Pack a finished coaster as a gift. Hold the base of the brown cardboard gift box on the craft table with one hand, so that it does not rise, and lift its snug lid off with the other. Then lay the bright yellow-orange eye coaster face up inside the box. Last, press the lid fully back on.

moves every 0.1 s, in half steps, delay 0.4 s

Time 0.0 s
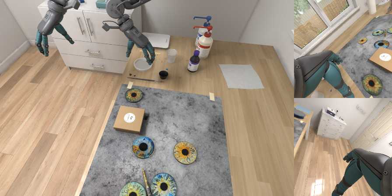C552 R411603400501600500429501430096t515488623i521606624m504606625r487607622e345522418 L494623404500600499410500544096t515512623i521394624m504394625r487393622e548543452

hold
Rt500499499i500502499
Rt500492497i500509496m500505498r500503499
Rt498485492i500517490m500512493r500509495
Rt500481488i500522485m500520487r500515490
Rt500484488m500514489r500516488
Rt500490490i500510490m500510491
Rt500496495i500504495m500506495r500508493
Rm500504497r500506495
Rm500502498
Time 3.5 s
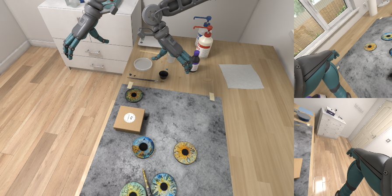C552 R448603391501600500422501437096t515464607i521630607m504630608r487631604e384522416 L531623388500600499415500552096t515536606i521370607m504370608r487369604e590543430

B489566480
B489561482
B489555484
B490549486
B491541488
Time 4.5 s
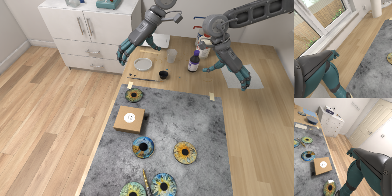C552 R500603381501600500415501448096t515464607i521630607m504630608r487631604e439522414 L582623366500600499422500563096t515536606i521370607m504370608r487369604e645543401

hold
hold
hold
hold
R498502499t500501501i500499501m500499501r500499501 L497500500500502500500t500499501i500502501m500502501r500501501
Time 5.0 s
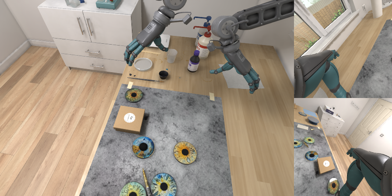C552 R505603380501600500414501449096t515464607i521630607m504630608r487631604e445522414 L587623364500600499423500564096t515536606i521370607m504370608r487369604e650543397

R492508491498494499500t500505505i500495505m500495505r500495504e487514502 L483504504503512497500t500495505i500506505m500505505r500505504
R484518481497488497500r500495504e474520506 L464510508507526492500r500505504
R472532471494480498500i500495504m500495504r500495504e462528510 L437520514512544486500i500504504m500505504r500505504
R466542460491476495500i500498501m500499500r500497503e457526513 L419524517514556481500t500498502i500504503m500505503r500504504
R463550457490474494500t500504502i500495503m500498501 L409526519512562476500t500498502r500504503
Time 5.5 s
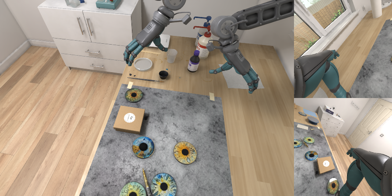C552 R505604380501600500414501449096t515465607i521629608m504630609r487630605e445522414 L586623364500600499424500565096t515536607i521371608m504371609r487370605e650543397

R463554457491472492500t501500500i500499501m500499501 L409528519510564477500t500497503
R467558461492472493500t500502501i500497501m500499501 L411530521507564477500t500498501r500501501
R469558463492472493500t500509505i500494502m500496501 L412530522505564476500t500496502i500504502m500502501
R469560465491472492500t499500500i500500499m500499500e463534518 L411530521502564473500t500500499i500501501m500500501
R469562468492472491500t500503502i500499501m500499501e454554526 L412530522499562473500t500498501i500501501m500501500e426552473
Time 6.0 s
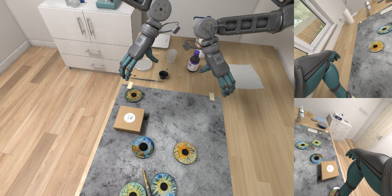C552 R498613371505600494425500434096t515471612i521622614m504624613r487624610e436528417 L569628369516598506458501591096t515530612i521378614m504378615r487377611e642563394

R472566471492472491500t500506503i500497502m500498501e458558527 L412532522495562475500t500491504i500505502m500503501
R475566471492474491500 L414532520494564476500t500484508i500509504m500506502
R478570473494474489500t500494497i500505498m500502500 L415534519491564477500t500503499i500497499m500498500
R480570475495472490500 L415534519490564478500
R478570476495472490500m500503499 L415534519486562480500i500494497
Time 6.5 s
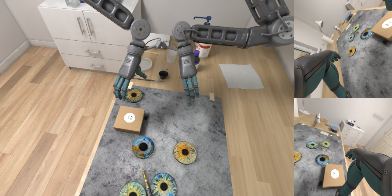C552 R491628362514599491444500417096t515475615i521619615m504622614r487624611e427536421 L548636374539592493513502599096t515527614i521380615m504379616r487378612e624581388

R480568477495472490500 L418536519484562481500m500499499e441510483
R483566480496476489500e491552519 L419538517482562481500t500501499e445504481
R486560483495478490500e492558522 L420538513479564484500e451500484
R489548488497482492500e494552522 L421540511479564487500e458500487
R492534493497488495500e497538516 L427538508479560490500e464496487
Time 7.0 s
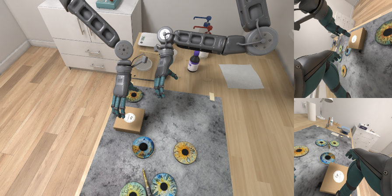C552 R486646355524597491465500406096t515471613i521623613m504623614r487624611e422546426 L526644377543581461564503577096t515527615i521379615m504378616r487378612e607588384

R497516495498494496500e498520509 L454526505487538494500
R500506497e499510504 L482510500
R501500498500500500500 L500502500502502501500
hold
R500500500
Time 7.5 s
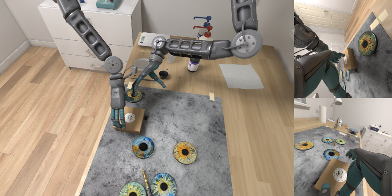C552 R483658352532595492480499402096t515471613i521623613m504624614r487624611e420558430 L506653379523566429595503532096t515527614i521379615m504378616r487378612e594589380

R500506500 L493502499497504500500
R504520495e506528508 L483508498493514499500
R505534494e513542509 L471514496490524499500
R505544497500498500500e518542507 L467520495489530498500
R503540497t500507505i500487509m500488509r500488508 L463522494487534497500
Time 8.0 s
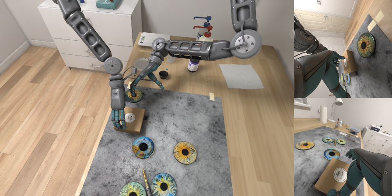C552 R483658352532594493481499402096t515471613i521623613m504624614r487624611e420559431 L505653379521566428595503530096t515527614i521379615m504378616r487378612e593589380

R501532498t500512507 L460522494486536498500
R500520500m500487508r500488508 L463520494486534501500
Rt500503502i500496501r500495503 L466520494487530502500
Rt499503500i500490504m500499499r500499500 L471516494490526502500
Rt499511504i499487505m500498499r500498501 L479512497494520500500e487490491
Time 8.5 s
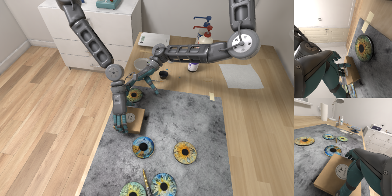C552 R484667350532595493482499402096t515475617i521616619m504615621r487615617e424568432 L495658378501557418600503503096t515527614i521379615m504378616r487378612e590587378

R502508504t499518506i499484506m500495500r500497501 L487508500497514500500
Rt499516506r500497501 L493504499497506500500
Rt499519506i499480507m500492503r500496501
Rr500498501 L502500501
Rm500492502
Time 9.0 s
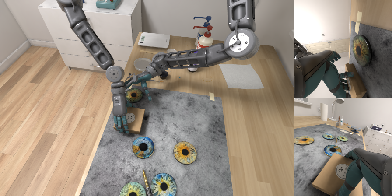C552 R484668350532595492482498402096t516476617i521613621m504612622r488613619e425568432 L488661377484551415599504483096t515527614i521379615m504378616r487378612e587586376

hold
hold
L498516493
L496534486
L493548475
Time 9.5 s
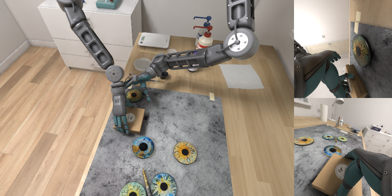C552 R483667350532594491482497402096t516477617i522614621m504610624r488612619e424569433 L488662377482550415598504482096t515527614i521379615m504378616r487378612e586585376

L492550469502502501500
L492544464e480508504
L493534465t500497502i500506504m500506504r500506504e482502500
L492518469t500488507i500512508m500512508r500513508
L495510475i500512508m500512508r500512508
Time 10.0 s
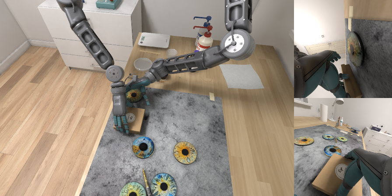C552 R483667350532594491482497402096t516477617i522614621m504610624r488612619e424569433 L486670372482550415598504482096t515527614i521379615m504378616r487378612e584588378

Rt498519506m501493501 Lt500491505i500506503m500505503r500505503
L498500493t499500500i500503501
Lt500500498i500502500r500502501
Lt500498499i500504501m500502500r500501500
Lt499497500i500503501m500501500
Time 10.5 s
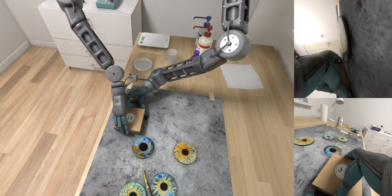C552 R483667350532594491482497402096t516477618i522614621m504610624r488612619e424569433 L485675366482551416598504481096t515521619i521390622m504389623r487388619e581588378

L502500501t498495502i500503502m500503501r500502500
Lr500501500
Li500504502
Li500505502
Lr501500500
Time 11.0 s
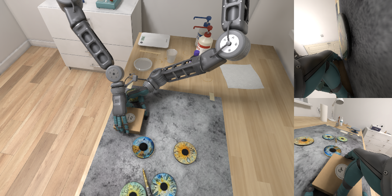C552 R483667350532594491482497402096t516477617i522614621m504610624r488612619e424569433 L485675365482550416598504481096t516520618i521393623m504389623r487388619e581588378

hold
R502508504
R502504504
R500500503
R502496501 Lt500497501r499501500
R502496501
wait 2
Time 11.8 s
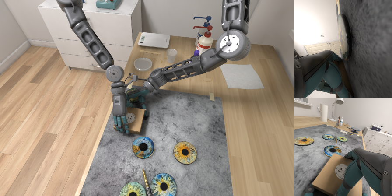C552 R483667350532594491482497402096t515477617i522614621m504610624r488612619e424569433 L485675366481551416598504481096t515520618i521392623m504390623r488388619e581588378

Lt499497501m500502501r500499500
hold
Lt501498501i500504501m500501500
Rt499519505i497481506r501498500 Lt500499500i500501500r500501500
R500502503 Lt500501499i500499499m500498499r500500499
Lt500503498i500497498m500496498r500497498
R499502502r501499500 Lt501505498i500496498m500495497r500496497
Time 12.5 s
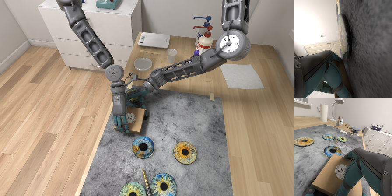C552 R484666350532594492482498402096t515478618i522613621m505611624r488612619e424568432 L485675365482550416598504481096t516519619i521391623m504392624r487388618e581588378

Lr500498499
Lt499500500i500494496m500497498r500499500
Lt499498501m500498499r500499500
Lt499498501i500497498m500498499
R499500502
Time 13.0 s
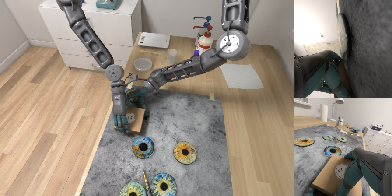C552 R484666350532594492482498402096t515479618i521613621m504611624r488612618e424567432 L485675365482550416598504481096t516522617i521389621m504388622r487385617e581588378

R499496502 Li500501501
R499488502 Lr500499500
R500480500 Li500501500
R500470500
R500470503i500494502m501487502r499496501
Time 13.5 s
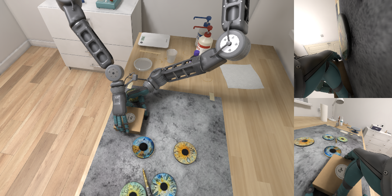C552 R484666350532594492482498402096t515479618i521613621m504611624r489612618e424567432 L485675365482551416598504481096t515522618i521383618m504384619r487384616e581588378

R502472501t500514503i501493501m499488502r499499501 L501502498
R500474500i501495501m500486503 L498500496t500495503i500504503m500505503r500506504
R498482499t499510502m500486502 L500500494
R498490499t498506501i500501500m501488502r500498501 L498500496i500505503m500505503r500505503
Rt498502500i500503499m501489502 Lt500497501i500502501m500500501
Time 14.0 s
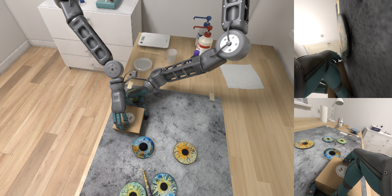C552 R484660350532594492482498402096t515487621i520595627m505611624r489611618e422563432 L485675366482551416598504481096t515522618i521384618m504384619r487383616e581588378

Rt498499500i500504499m501490502 Lt500495502i500503501m500501500r500504501
R500498500t498499499i500504499 Lt500492502i500504501r500505502
Rt500501500i500504499m500492501 Lr500503501
Rt500501500i500503499m500494501r499500500 Li500503501m500501500
Rt500504501i500502499 L500500500
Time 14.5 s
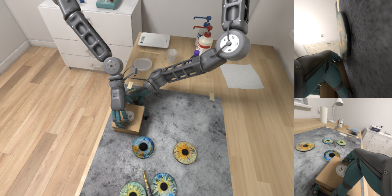C552 R484656350532595493482499402096t516487621i521594628m504611624r488611619e420560431 L485675365482551416598504481096t515518620i521389621m504389623r487389620e581588378

Rt500506501i500501499 Lm500502501r501503501
Lt500498501i500502501m500501501r500502501
Rt499505501m500493500 Lt500501500i500501500m500501500r500501500
Rt499506502i500503499m501492501r500499500 Lt500503498i500498498m500498498r500498499
Rt498507502i500502499m501491501 Lt500504497i500496497m500495496r500496497
